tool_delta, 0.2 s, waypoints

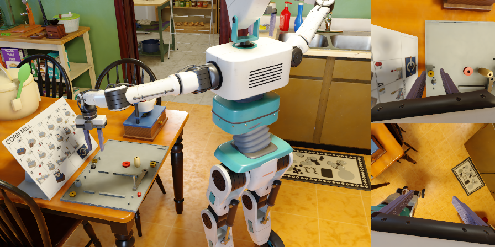R 383 517 1841, 0 100 0, 86 0 51, 128. L -442 894 1382, 1 100 0, 100 -1 -8, 46. Base. Camera 1732, -1 49 87, 100 3 0

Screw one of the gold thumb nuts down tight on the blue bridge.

R500500500 L482489516501500499500 B500500500
